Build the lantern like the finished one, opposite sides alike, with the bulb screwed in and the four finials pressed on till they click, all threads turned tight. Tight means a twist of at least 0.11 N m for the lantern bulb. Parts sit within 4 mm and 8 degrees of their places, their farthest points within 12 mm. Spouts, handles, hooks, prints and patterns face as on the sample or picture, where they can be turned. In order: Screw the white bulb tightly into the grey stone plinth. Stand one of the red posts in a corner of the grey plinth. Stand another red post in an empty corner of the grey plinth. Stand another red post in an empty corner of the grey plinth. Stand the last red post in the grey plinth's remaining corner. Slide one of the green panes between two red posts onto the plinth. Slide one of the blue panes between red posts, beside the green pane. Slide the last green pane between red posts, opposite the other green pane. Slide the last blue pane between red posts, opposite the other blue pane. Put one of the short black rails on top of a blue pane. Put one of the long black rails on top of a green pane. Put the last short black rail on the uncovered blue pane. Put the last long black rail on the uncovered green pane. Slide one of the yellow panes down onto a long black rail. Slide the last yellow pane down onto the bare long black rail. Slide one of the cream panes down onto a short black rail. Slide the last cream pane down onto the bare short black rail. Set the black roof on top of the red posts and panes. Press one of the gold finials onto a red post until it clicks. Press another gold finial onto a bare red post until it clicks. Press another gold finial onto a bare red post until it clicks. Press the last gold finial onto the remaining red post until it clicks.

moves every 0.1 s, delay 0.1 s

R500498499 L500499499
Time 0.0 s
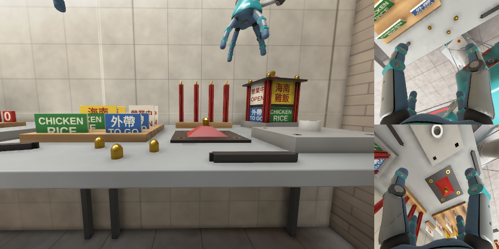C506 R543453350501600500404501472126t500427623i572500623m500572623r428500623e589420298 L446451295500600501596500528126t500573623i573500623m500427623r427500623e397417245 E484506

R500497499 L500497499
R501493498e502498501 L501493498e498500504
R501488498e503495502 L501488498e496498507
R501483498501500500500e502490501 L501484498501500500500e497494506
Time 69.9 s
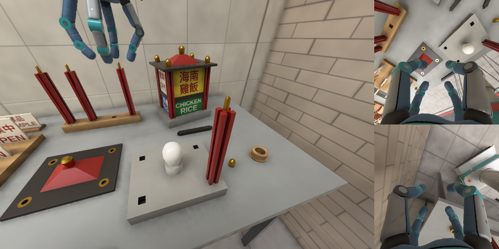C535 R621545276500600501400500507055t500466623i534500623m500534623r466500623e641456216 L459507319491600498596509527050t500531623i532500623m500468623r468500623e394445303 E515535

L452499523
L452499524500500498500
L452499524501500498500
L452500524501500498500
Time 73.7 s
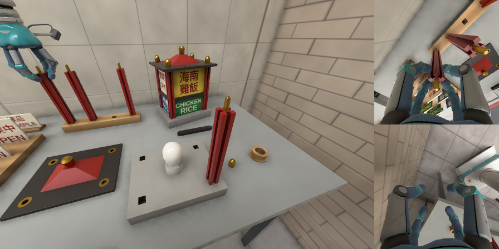C535 R621545276500600501400500507055t500466623i534500623m500534623r466500623e641456216 L385525351500600500596500528031t500522623i523500622m500477622r477500622e368455283 E515535

Lt500495500i496500500m500504500r504500500
Lt500495500i495500500m500505500r505500500
Lt500495500i495500500m500505500r505500500
Lt500495500i495500500m500505500r505500500
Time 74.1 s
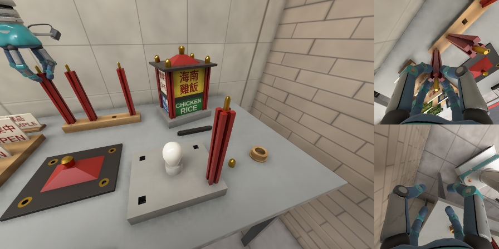C535 R621545276500600501400500507055t500466623i534500623m500534623r466500623e641456216 L385525351500600500596500528021t500516623i518500623m500482623r482500623e368455283 E515535

Lt500498500i494500500m500501500r505500500
Lt500498499i498500499m500503499r502500499
Lt500488493i484500491m500517491r516500491
Lt500479486i471500480m500530480r529500480
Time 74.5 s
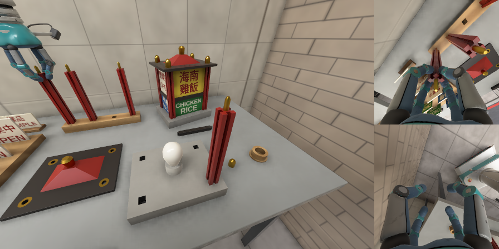C535 R621545276500600501400500507055t500466623i534500623m500534623r466500623e641456216 L385525351500600500596500528017t500514623i515500623m500484623r485500623e368455283 E515535

Lt500473480i464500470m500537470r535500471
Lt500474481i466500472m500535472r534500472
Lm500533474r533500473
Li467500474
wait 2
L500490500
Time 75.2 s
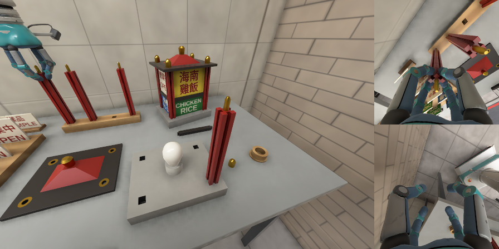C535 R621545276500600501400500507055t500466623i534500623m500534623r466500623e641456216 L385525351500600500596500528013t500513623i514500622m500486622r487500622e368455283 E515535

L500481499
L502468497
L507462493
L521471483
